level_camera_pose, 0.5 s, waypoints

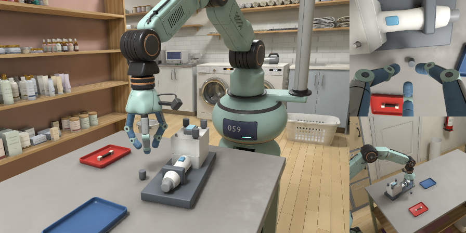R -80 249 654, 0 100 0, -82 0 -58, 32, tips 0 -24 147, 21 11 146, -20 12 146. Base. Camera 1145, -1 26 97, 100 3 0
R480562413500600500418500442032t500500500i500500500m500500500 B500500500

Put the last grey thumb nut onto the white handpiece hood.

R476574413499600500442500418032i501500500m500501500
